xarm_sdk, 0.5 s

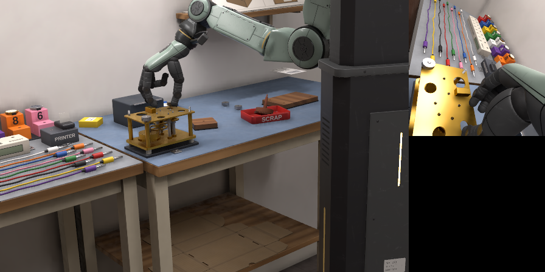R 401 407 114, 0 0 -100, 10 99 0, 35, tips 21 27 149, 31 82 150, 8 82 150, -13 48 80. Base. Camera -1269 537 510, 95 -14 -29, -15 -99 -4
arm.set_servo_cartesian([401.3, 406.8, 114.2, -179.9, -0.1, 174.1])
arm.set_gripper_position(262)
arm.move_thumb(21.0, 27.4, 149.5)
arm.move_index(31.2, 81.9, 150.3)
arm.move_middle(8.1, 81.9, 149.6)
arm.move_ring(-13.5, 48.1, 79.7)
base.move(0.0, 0.0, 0.0)

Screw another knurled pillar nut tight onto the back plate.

arm.set_servo_cartesian([434.2, 417.5, 113.5, -180.0, 0.0, 174.0])
arm.set_gripper_position(213)
arm.move_thumb(19.5, 34.5, 147.6)
arm.move_index(31.2, 82.1, 150.4)
arm.move_ring(-13.5, 48.1, 79.9)
base.move(0.1, 0.0, 0.0)
